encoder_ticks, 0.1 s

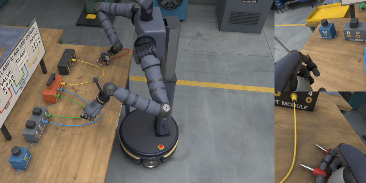R joints 81 35 -145 132 -163 91 -4, 348 -217 -3, 17 16 -97, 68 -74 0, 0, tips 17 35 105, 19 57 107, 6 44 70, -10 40 62, -21 39 56. L joints -24 54 44 127 53 -84 46, 401 480 217, 14 -19 -97, -82 -57 -1, 14, tips 17 -26 106, 17 -68 108, 6 -44 74, -10 -40 66, -22 -39 59. Torso joints 786. Base. Camera 218 1435 1366, -5 -70 -72, -100 8 0
2975,2451,393,3555,189,3080,2005,0,17,35,105,19,57,107,6,44,70,-10,40,62,-21,39,56,1773,2663,2551,3491,2646,1091,2576,14,17,-26,106,17,-68,108,6,-44,74,-10,-40,66,-22,-39,59,786,0,0,2048

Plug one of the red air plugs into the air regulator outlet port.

2987,2485,456,3596,240,3124,1978,0,19,47,99,21,44,100,6,44,67,-10,40,59,-20,40,54,1771,2661,2550,3491,2644,1094,2575,15,17,-26,106,17,-68,108,6,-44,74,-10,-40,66,-22,-39,59,787,0,0,2048
